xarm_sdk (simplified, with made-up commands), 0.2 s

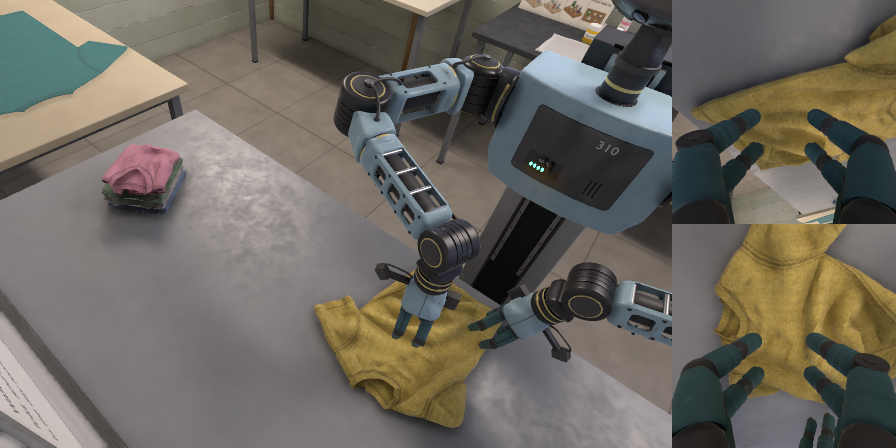R 472 -73 112, 6 0 -100, -95 -31 -5, 39, tips 19 -28 131, 19 28 131, -19 28 131, -19 -28 131. L 355 44 79, 6 -37 -93, 95 -26 17, 42, tips 19 29 131, 19 -29 131, -19 -29 131, -19 29 131. Base. Camera 884 14 787, -56 -38 -74, -64 77 9
right.set_servo_cartesian([471.9, -72.5, 111.8, -177.0, -1.1, -72.1])
right.set_gripper_position(299)
right.move_thumb(18.8, -27.7, 131.2)
right.move_index(18.6, 27.7, 131.1)
right.move_middle(-18.6, 27.8, 131.0)
right.move_ring(-18.6, -28.0, 130.9)
left.set_servo_cartesian([354.5, 43.9, 78.8, 169.9, 19.5, 71.3])
left.set_gripper_position(318)
left.move_thumb(18.7, 28.9, 131.2)
left.move_index(18.6, -29.1, 130.9)
left.move_middle(-18.6, -28.6, 131.0)
left.move_ring(-18.6, 29.0, 131.1)
base.move(0.0, 0.0, 0.0)

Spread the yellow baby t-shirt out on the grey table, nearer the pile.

right.set_servo_cartesian([481.7, -59.9, 110.4, -176.9, -1.7, -60.6])
right.set_gripper_position(301)
right.move_thumb(18.8, -27.9, 131.2)
right.move_index(18.6, 28.0, 131.1)
right.move_middle(-18.6, 28.1, 131.0)
right.move_ring(-18.6, -28.2, 130.9)
left.set_servo_cartesian([345.7, 37.5, 81.3, 168.5, 14.1, 60.9])
left.set_gripper_position(319)
left.move_thumb(18.7, 29.3, 131.6)
left.move_index(18.6, -28.6, 131.4)
left.move_middle(-18.6, -29.0, 131.4)
left.move_ring(-18.6, 29.4, 131.7)
